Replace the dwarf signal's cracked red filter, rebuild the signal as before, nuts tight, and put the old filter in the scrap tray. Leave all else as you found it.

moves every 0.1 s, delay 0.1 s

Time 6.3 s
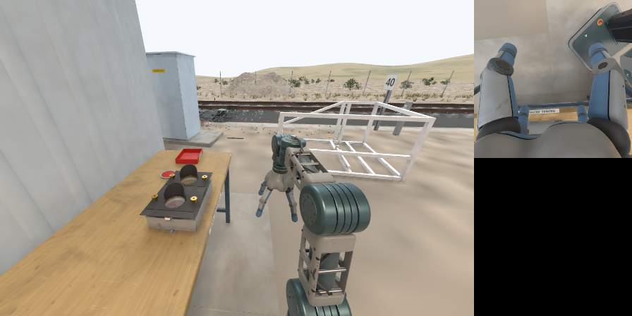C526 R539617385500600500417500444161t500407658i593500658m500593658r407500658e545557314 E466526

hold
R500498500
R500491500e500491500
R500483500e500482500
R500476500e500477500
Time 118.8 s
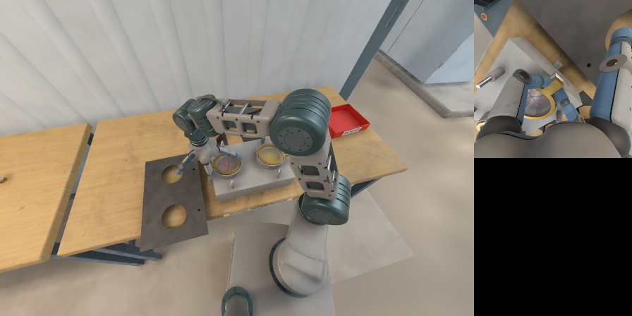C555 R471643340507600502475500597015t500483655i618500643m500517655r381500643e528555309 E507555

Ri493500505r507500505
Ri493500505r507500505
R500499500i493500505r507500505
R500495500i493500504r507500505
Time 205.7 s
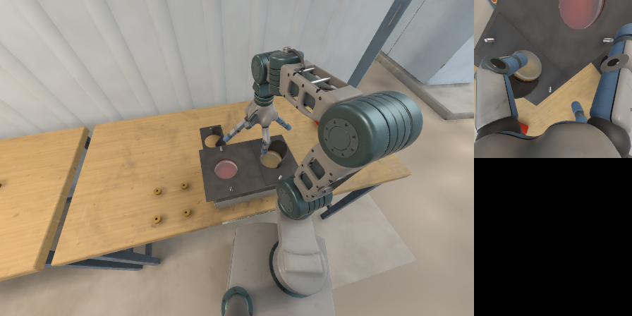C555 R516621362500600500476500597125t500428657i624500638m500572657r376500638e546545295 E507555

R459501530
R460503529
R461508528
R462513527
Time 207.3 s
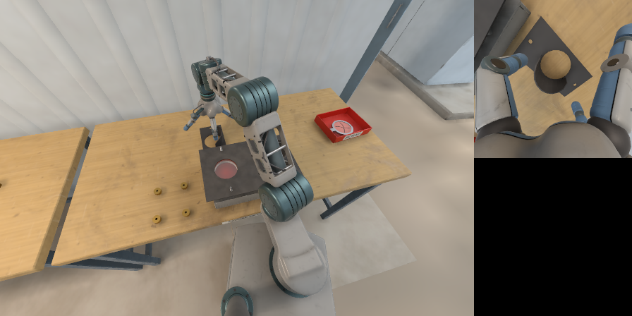C555 R470643395500600500476500597125t500428657i624500638m500572657r376500638e507563335 E507555

R500526499
R500531500
R500529500
R500528500
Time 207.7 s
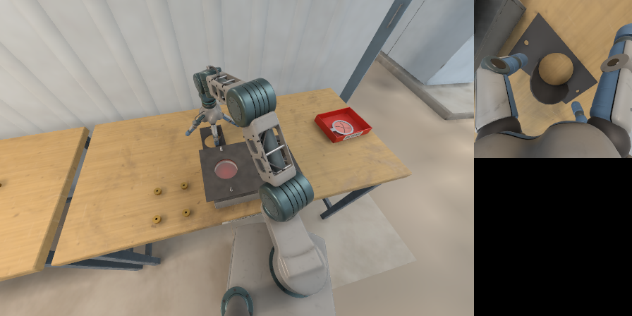C555 R470654395500600500476500597125t500428657i624500638m500572657r376500638e506566337 E507555

R500526500
R500516500
hold
hold
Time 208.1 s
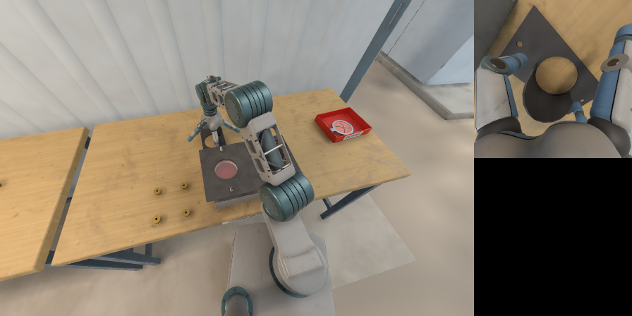C555 R469662395500600500476500597125t500428657i624500638m500572657r376500638e505568339 E507555

Rt500507500m500493500
R500500500t500513500m500487500
Rt500513500m500487500
Rt500513500m500488500
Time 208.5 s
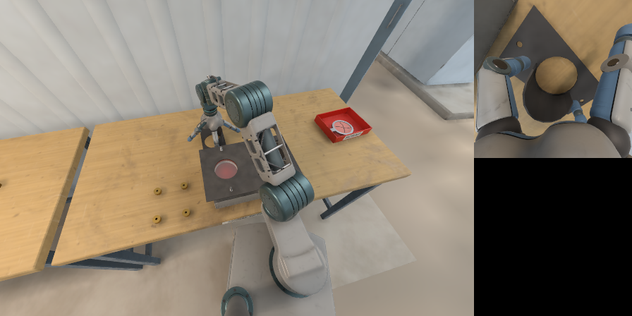C555 R469661395500600500476500597104t500439657i624500638m500562657r376500638e505568339 E507555

Rt500503500m500495500
Rt500510499i498500502m500482498r502500502
Rt500520497i495500504m500467494r505500505
Rt500527495i493500506m500458490r507500506
Ri493500506r507500506
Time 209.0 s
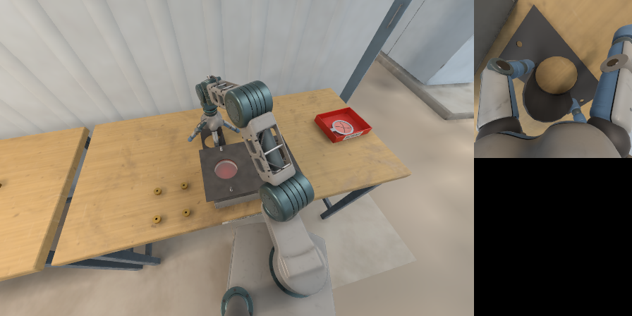C555 R469662395500600500476500597097t500443657i620500642m500559657r380500642e505568339 E507555

Rt500529493i493500505m500457488r507500506
Ri493500505r507500505
Rt500528494i493500505r506500504
R500499500499500500500i493500505r505500503
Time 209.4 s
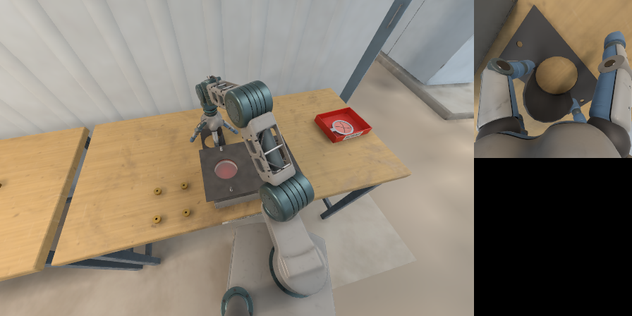C555 R469662395500600501476499597096t500444657i612500648m500559657r388500648e505568339 E507555

Ri493500505r506500504
Rr507500504
R501497499
R501483499i501500499r504500502
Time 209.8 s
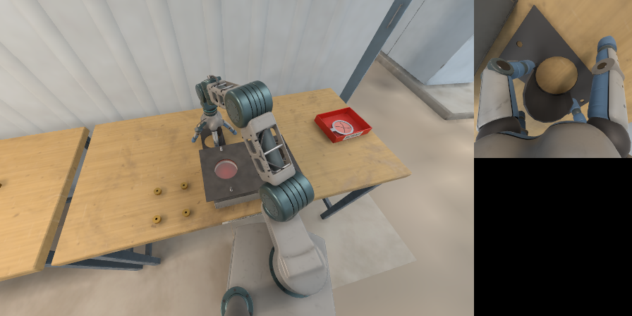C555 R470661395500600500476500597096t500444657i605500653m500559657r396500653e505568339 E507555

R500466500i503500498r504500502
R500457500i502500499r504500502
R500456500i499500501r504500502
R500457500
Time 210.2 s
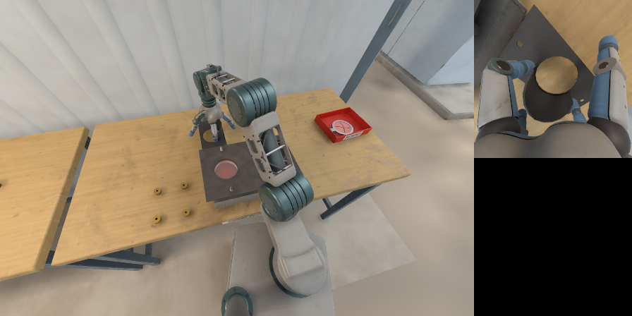C555 R470648395500600500476500597096t500444657i607500651m500559657r399500654e507565336 E507555

R500457500i501500499r503500501
R501460497
R503464492
R507473480
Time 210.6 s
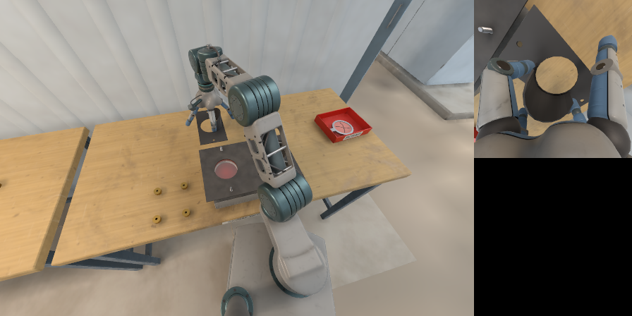C555 R470629394500600500476500597096t500444657i608500651m500559657r403500656e509561332 E507555

R511483468
R515491457
R518496450
R519499447
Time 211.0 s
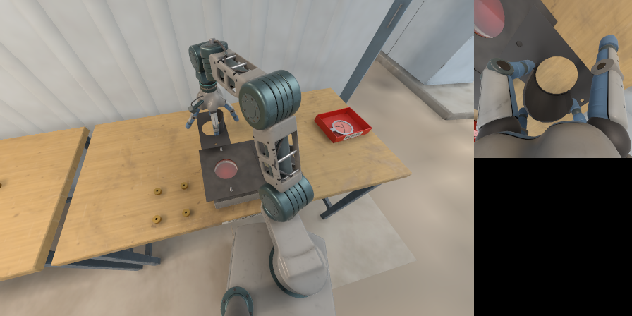C555 R476624377500600500476500597096t500444657i608500651m500559657r403500656e517550318 E507555

R519499447
R518499447e531489463
R518499447
R519499447
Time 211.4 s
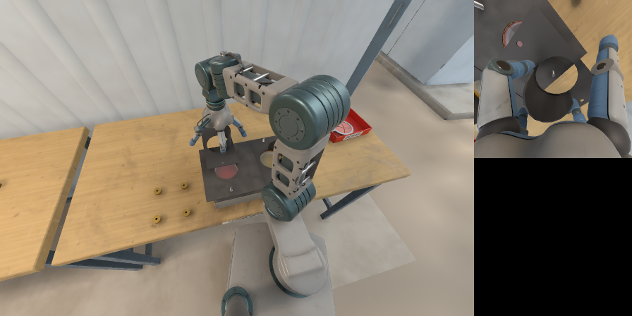C555 R484624354500600501476499597096t500444657i608500651m500559657r403500656e531545301 E507555

R517500449
R513504461
R508508476
R503506490
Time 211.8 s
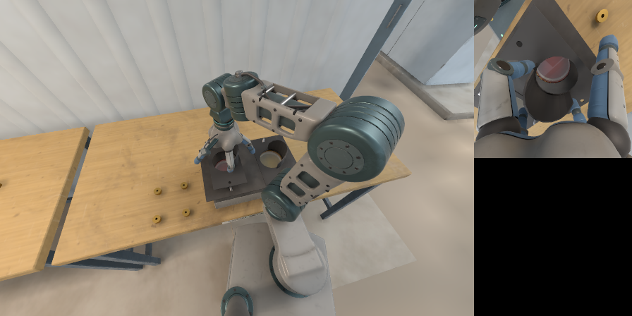C555 R489626339500600501476499597096t500444657i608500651m500559657r403500656e540546291 E507555

R500502497
hold
hold
R501501501
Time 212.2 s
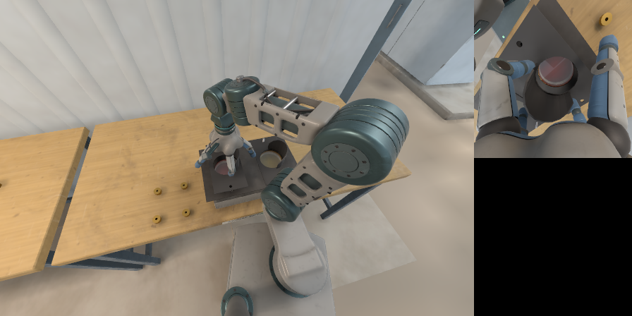C555 R490627337500600500476500597096t500444657i608500651m500559657r403500656e541546289 E507555

R501504501
R501506500
R500507500
R500508500
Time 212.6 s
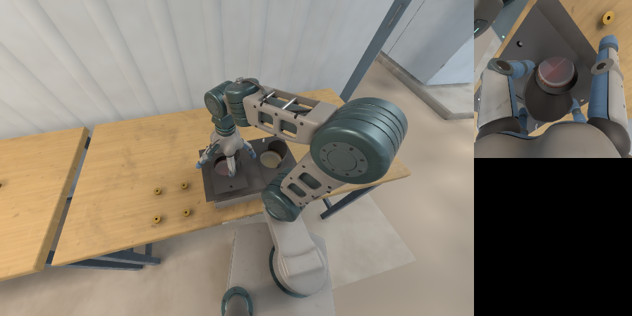C555 R490630337500600500476500597096t500444657i608500651m500559657r403500656e541546290 E507555

R500509500
R500509500
R501509499
hold
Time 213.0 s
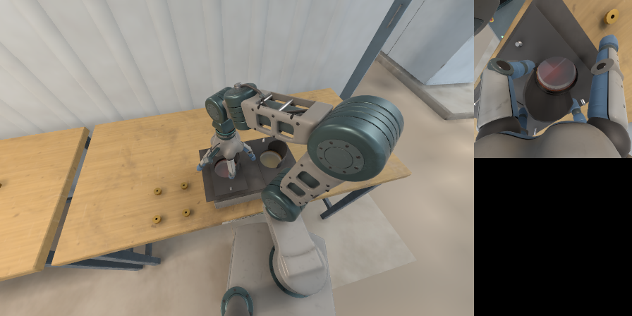C555 R490634337500600500476500597096t500444657i608500651m500559657r403500656e540546291 E507555

R500501500
hold
hold
R500500500t500521496i501500499m500467493
Rt500507499i501500500m500488499
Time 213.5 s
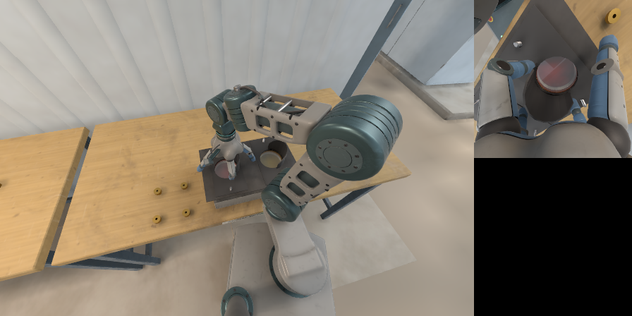C555 R490634337500600500476500597097t500444657i608500651m500559657r403500656e540546291 E507555

Rt500499500m500501500
Rt500497500m500503500
Rt500495500m500505500
Rt500484500i507500495m500514500r487500493
Rt500486500i511500492m500512500r485500492
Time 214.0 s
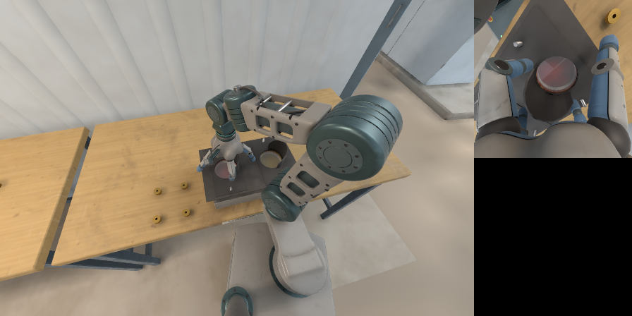C555 R490634337500600500476500597111t500436657i609500650m500565657r401500655e540545291 E507555

Rt500492500i509500493m500507500r481500488
Ri506500495m500501500r484500489
Ri506500495r488500490
Ri506500495
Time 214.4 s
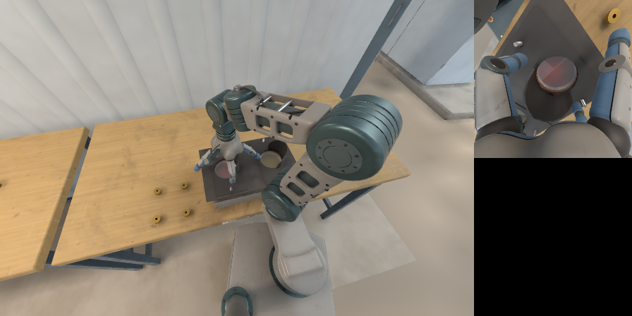C555 R490634337500600500476500597126t500428657i619500642m500573658r380500642e540545291 E507555

Rr496500496
R500497500
R500482500
R499468500500499500500t500508501i501500499m500494500
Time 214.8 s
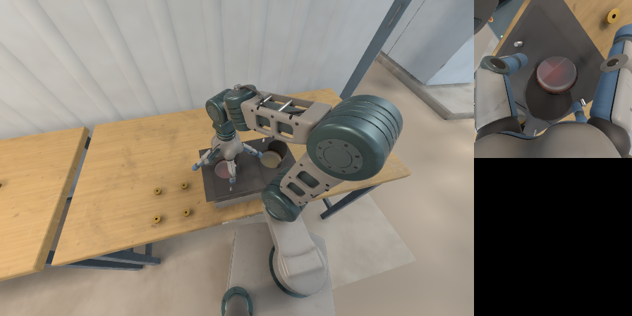C555 R490631337500600500476500597126t500428657i623500639m500572658r376500639e541546290 E507555

R494464498500495500500t500514501m500488500
R486469497500490500500m500488500
R471480495500480500500t500511500m500488500
R458490494500471499500t500511500m500488500
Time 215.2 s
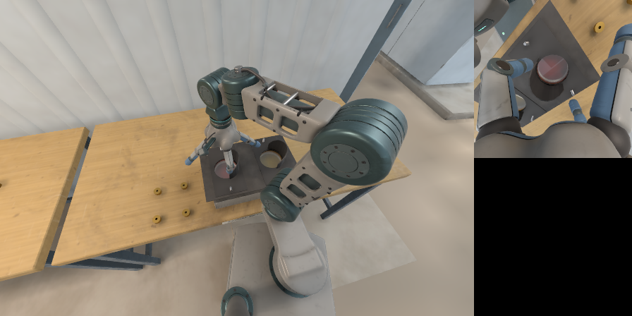C555 R483619336499600500461500592100t500442658i624500638m500561658r376500638e539546291 E507555

R449497492500465499500t500512500m500488500
R446500491500463500500t500512500m500488500
R446501491500462501500t500513500m500488500
R448503491500464501500t500513500m500488500
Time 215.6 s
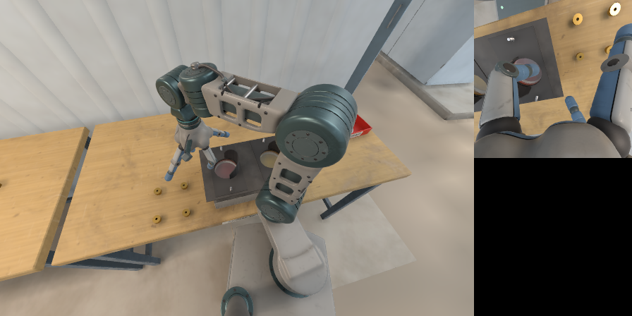C555 R461618333500600500419501559071t500457658i624500638m500547658r376500638e524545298 E507555

R454512492500469500500t500506500m500488500
R463523494500474501500t500504500m500494500
R474537496500481501500m500495500
R483547497500488501500t500507498i499500501m500492498r501500501
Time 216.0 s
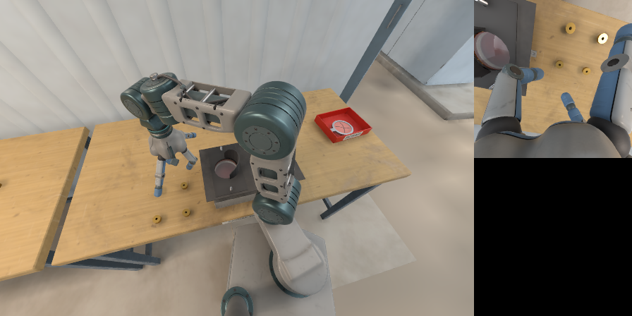C555 R445627330501600499403501523053t500465658i624500638m500537658r376500638e509548302 E507555

R489551498501493501500t500501500i500500499m500498500r500500499
R493549499501495501500
R498541500i501500499r499500499
R501532501t500499500
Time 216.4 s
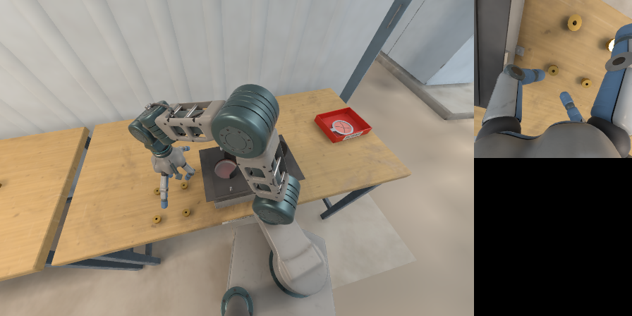C555 R441648329501600500401501514049t500466658i624500638m500534657r376500638e501551304 E507555

R502518501
R501506500
hold
hold
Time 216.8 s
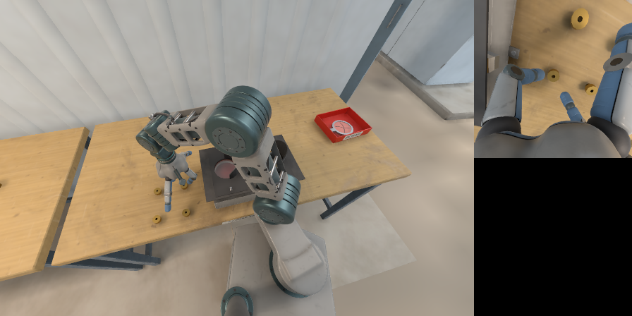C555 R441652329500600500401500515050t500466658i624500638m500534658r376500638e499552305 E507555

R501511499
R501522498
R500526498
R500524499
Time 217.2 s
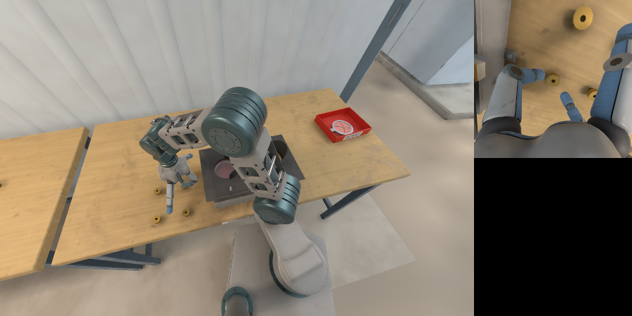C555 R442660328500600500401500515050t500466658i624500638m500534658r376500638e496553306 E507555

R501515500
hold
hold
Rt500506500m500494500
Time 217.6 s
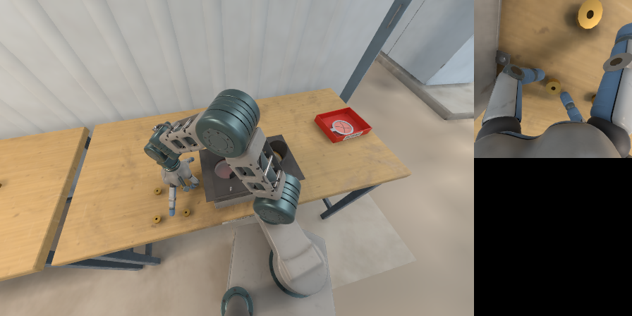C555 R442663329500600500401500515050t500466658i624500638m500534658r376500638e495554307 E507555

Rt500512500m500488500
Rt500512500m500488500
Rt500503499i499500501m500496499r501500501
Rt500506497i496500504m500490496r504500504
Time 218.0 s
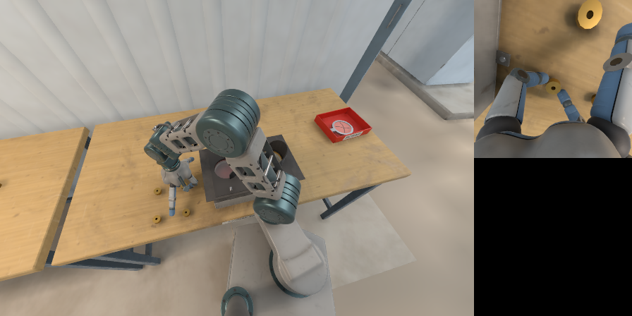C555 R442663329500600500401500515028t500477657i624500638m500524658r376500638e495554307 E507555

Rt500503499i499500501m500496498r501500500
Rt500507498i497500502m500490496r503500502
Rt500510496i496500504m500485493r504500504
Rt500511495i493500506m500482492r507500506
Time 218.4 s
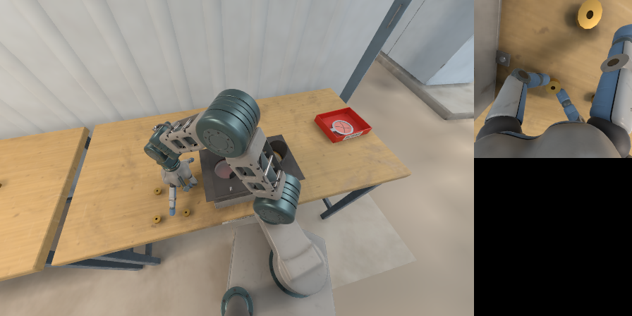C555 R442663329500600500401500515024t500479656i621500641m500522656r379500641e495554307 E507555

Ri493500505m500483492r507500505
Ri493500505r507500505
Ri493500505r507500505
Ri493500505r507500505
